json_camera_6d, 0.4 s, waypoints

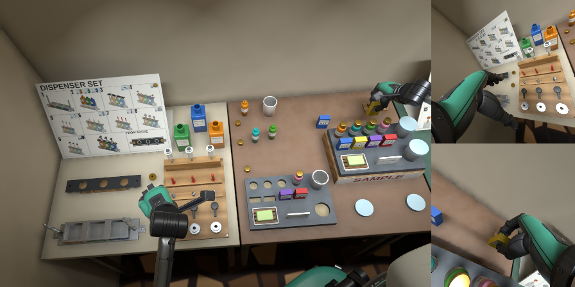R 576 -137 1139, 5 50 86, -4 -86 51, 14, tips 15 33 124, 24 61 125, 7 62 125, -10 41 57, -22 41 52. L -126 176 849, 5 50 87, 53 72 -44, 96, tips 15 12 123, 21 -106 124, 4 -106 125, -13 -107 122, -28 -104 102. Base. Camera 1056, -6 -50 -87
{"right": {"position": [0.576, -0.137, 1.139], "rotation": [-0.998, 0.064, 0.023, -0.044, -0.862, 0.506], "gripper": 0.014, "thumb": [0.015, 0.033, 0.124], "index": [0.024, 0.061, 0.125], "middle": [0.007, 0.062, 0.125], "ring": [-0.010, 0.041, 0.057], "little": [-0.022, 0.041, 0.052]}, "left": {"position": [-0.126, 0.176, 0.849], "rotation": [0.844, -0.484, 0.230, 0.534, 0.721, -0.442], "gripper": 0.096, "thumb": [0.015, 0.012, 0.123], "index": [0.021, -0.106, 0.124], "middle": [0.004, -0.106, 0.125], "ring": [-0.013, -0.107, 0.122], "little": [-0.028, -0.104, 0.102]}, "base": [0.000, 0.000, 0.000]}

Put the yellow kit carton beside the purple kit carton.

{"right": {"position": [0.523, -0.144, 1.052], "rotation": [-0.997, 0.071, 0.036, -0.042, -0.854, 0.519], "gripper": 0.000, "thumb": [0.016, 0.043, 0.121], "index": [0.023, 0.054, 0.124], "middle": [0.006, 0.056, 0.123], "ring": [-0.010, 0.043, 0.056], "little": [-0.021, 0.041, 0.051]}, "left": {"position": [-0.127, 0.176, 0.849], "rotation": [0.844, -0.484, 0.230, 0.534, 0.721, -0.442], "gripper": 0.096, "thumb": [0.015, 0.012, 0.123], "index": [0.021, -0.106, 0.124], "middle": [0.004, -0.106, 0.125], "ring": [-0.013, -0.107, 0.122], "little": [-0.028, -0.104, 0.102]}, "base": [0.000, 0.000, 0.000]}
